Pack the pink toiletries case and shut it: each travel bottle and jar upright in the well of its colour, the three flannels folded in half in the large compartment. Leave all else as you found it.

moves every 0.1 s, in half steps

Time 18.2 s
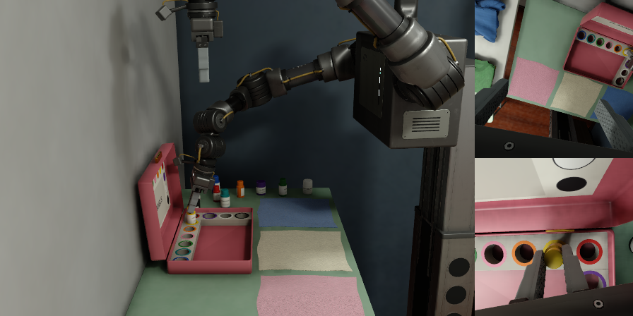C517 R461664639466594495486500599021e516577691 L483544546500600500495500600110e546482536

R500514500
R500516500
R500514500e499500496
R500510500
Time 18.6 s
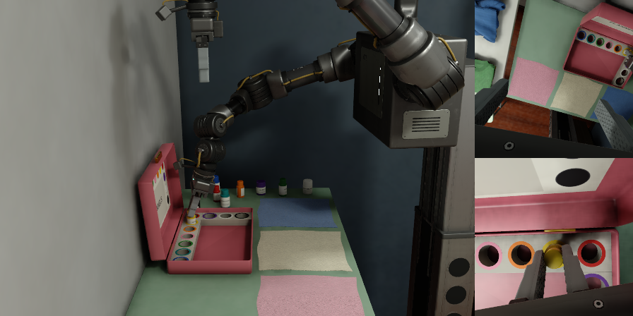C517 R461667639466594495486500599021e516578689 L483544546500600500495500600110e546482536

R500504500
hold
hold
R500504500500500500513
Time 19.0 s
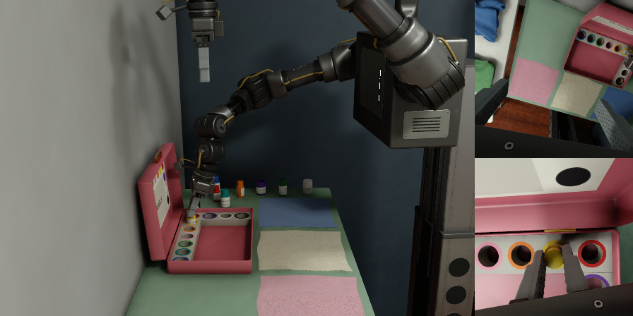C517 R461667639466594495486500599021e516578689 L483544546500600500495500600110e546482536

hold
hold
hold
hold
hold
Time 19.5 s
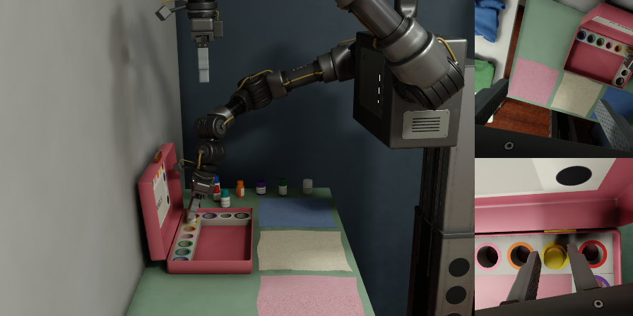C517 R461668639466594495486500599034e516578689 L483544546500600500495500600110e546482536

R501494502
R500486500
R503474501
R507466500
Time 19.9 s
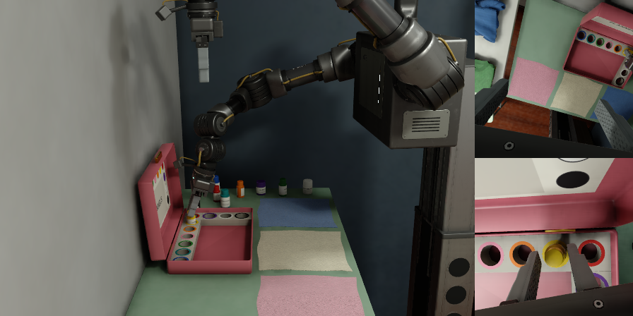C517 R461665639466594495486500599034e516577690 L483544546500600500495500600110e546482536

R516460509
R523462520
R530472537499498503500
R535484551499496503503
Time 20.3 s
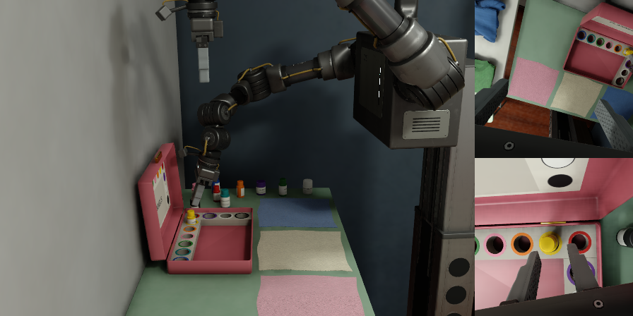C517 R466657643465594495486500599034e517573698 L483544545500600500495500600110e546482536

R539494565499496503500
R539498572499496503504e530494584
R542500576499496503500e536492589
R541500574498496504500e541494586
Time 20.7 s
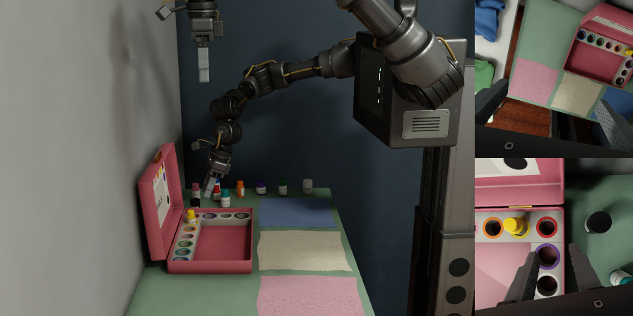C517 R474656658463593494483500598038e523572716 L483544546500600500495500600110e546482536

R539502575498496504500
R539500575499496503503
R539502575499496503500
R537506569501496504500
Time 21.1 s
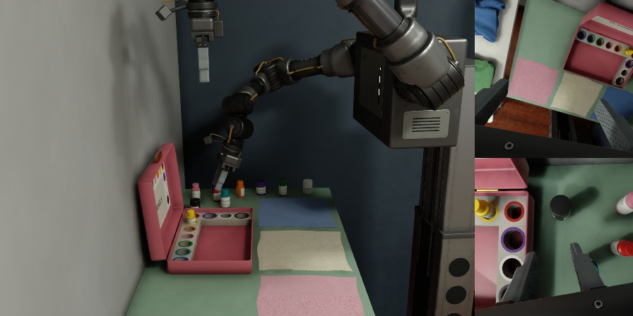C517 R482657674461591492480500598041e533571733 L483544546500600500495500600110e546482536

R531512556499496503500
R523520540499498503500
R512530525
R505534511
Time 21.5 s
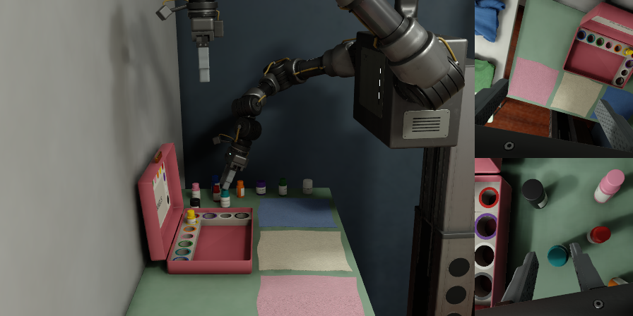C517 R487661683459591491478500598041e542573742 L483544546500600500495500600110e546482536

R502532503e502510499
R501524502
R500514500
R502508499
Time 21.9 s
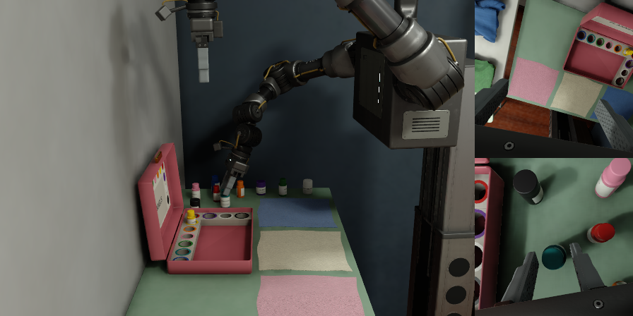C517 R487666684459591491478500598041e542575741 L483544546500600500495500600110e546482536

R502504499
hold
hold
hold
R499500498500498500497
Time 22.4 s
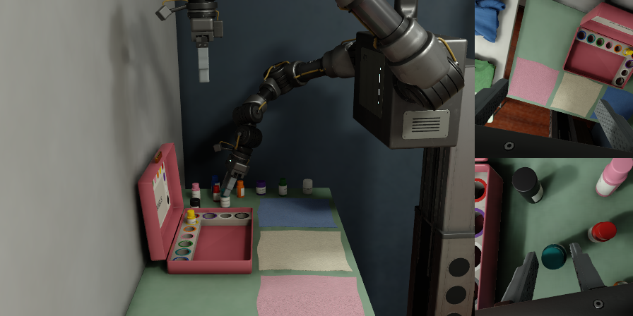C517 R487667684459591491478500598041e542576741 L483544546500600500495500600110e546482536

hold
R500498500500500500500
R500498500500500500497
hold
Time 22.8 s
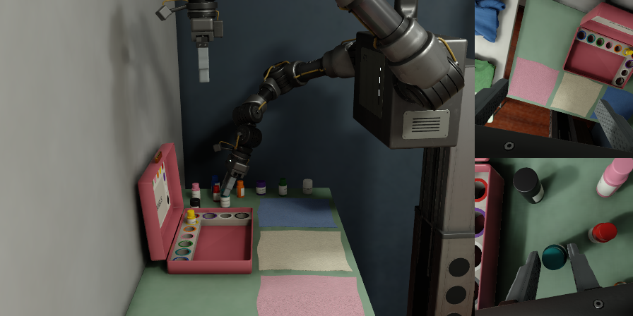C517 R487667684459591491478500597035e542576741 L483544546500600500495500600110e546482536

R500500500500500500497
hold
R500500500500500500497
hold
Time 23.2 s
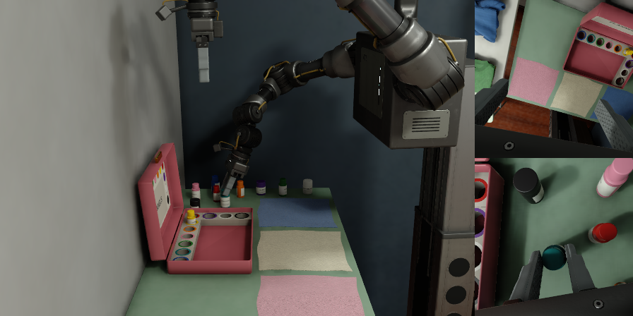C517 R487667684459591491478500597029e542576741 L483544546500600500495500600110e546482536

R500500500500500500497
hold
R500500500500500500497
hold
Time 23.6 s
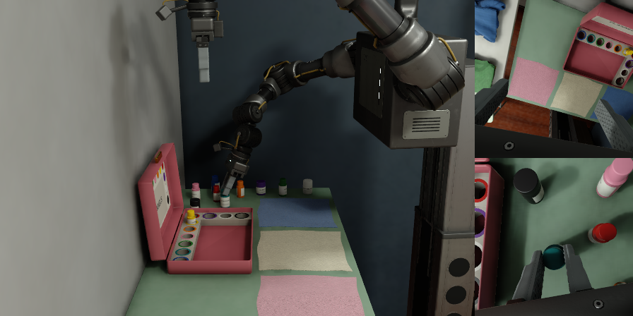C517 R487666684459591491478500597025e542576741 L483544546500600500495500600110e546482536

R500502500500500500497
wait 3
R500502500500500500497
hold
hold
R500494500
R501484502
R500468500
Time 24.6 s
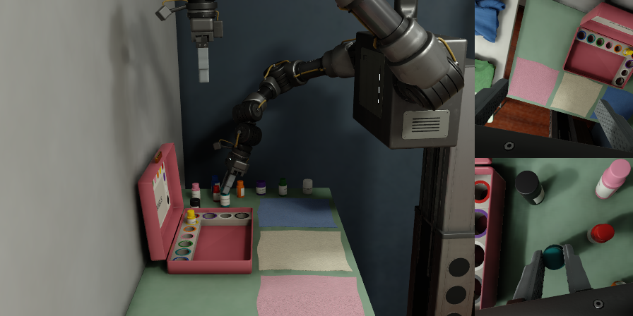C517 R487664684459591491478500597025e542575741 L483544546500600500495500600110e546482536

R502454499
R502438499
R499432498
R495440486
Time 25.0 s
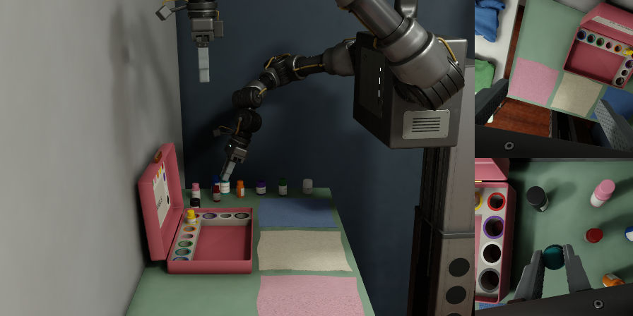C517 R487651684458591491478500597025e542569743 L483544546500600500495500600110e546482536

R493452471
R488466450e460478466
R482482435500498500500
R481492421
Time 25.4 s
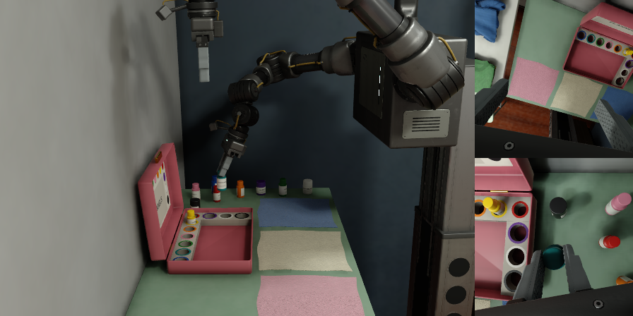C517 R484646672459591490477500597025e534565737 L483544546500600500495500600110e546482536

R480498417500498500500
R479498413500498500500
R480498414500498500500
R480498414500498500500e456498421
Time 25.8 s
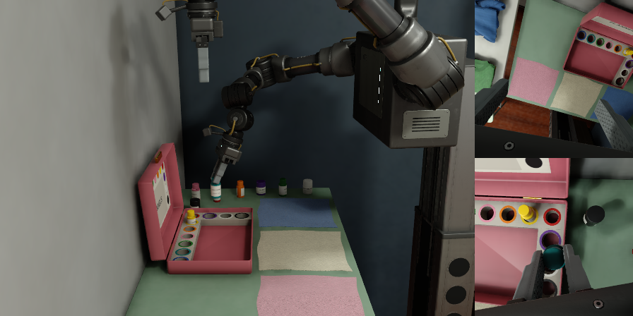C517 R480645654459591489475500597025e524567721 L483544546500600500495500600110e546482536

R479498413500498500500
R479498413500498500500
R480500414500496500500
R480500414
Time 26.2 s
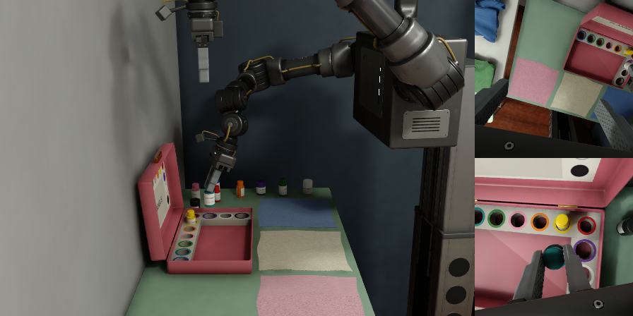C517 R476645635459591489473500596025e517567704 L483544546500600500495500600110e546482536

R479498413500498500500e478498414
R479498415500498500500e483496417
R480498414e487498417
R480498414500498500500e492502414
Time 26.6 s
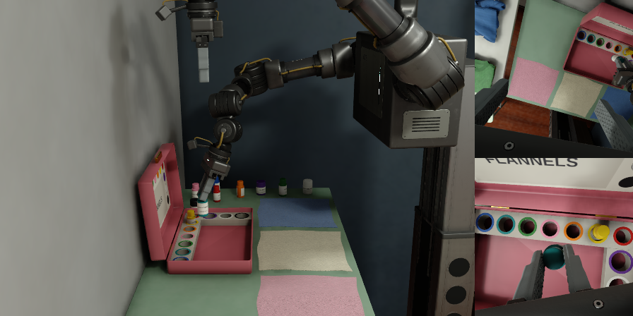C517 R471645617460591488472500596025e513567685 L483544546500600500495500600110e546482536

R479498413e495496411
R480498414498496501500
R479500415
R477502424
